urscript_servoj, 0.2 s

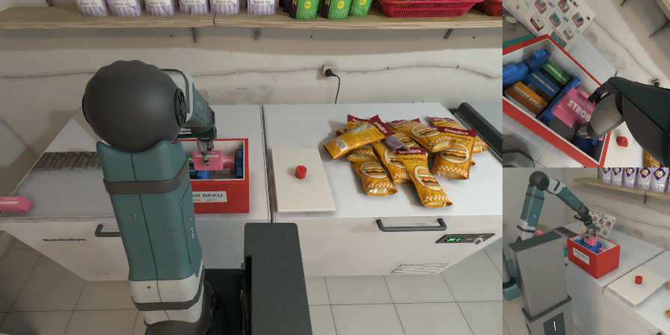R joints 88 16 118 19 2, 90 -486 272, 2 18 -98, 0 -98 -17, 25, tips 14 20 124, 14 75 125, 6 45 63. Torso joints 755. Base. Head -90 48. Camera -62 94 865, 0 -67 -74, -100 0 0
servoj([1.5391, 0.2777, 2.0577, 0.3360, 0.0334])
rq_move(189)
set_thumb([0.014, 0.020, 0.124])
set_index([0.014, 0.075, 0.125])
set_middle([0.006, 0.045, 0.063])
set_torso([0.755])
set_base([0.000, 0.000, 0.0000])
set_head([-1.5703, 0.8393])

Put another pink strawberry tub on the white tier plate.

servoj([1.5363, 0.2769, 2.0575, 0.3369, 0.0351])
rq_move(229)
set_thumb([0.015, 0.039, 0.120])
set_index([0.017, 0.052, 0.119])
set_base([-0.013, 0.000, -0.0003])
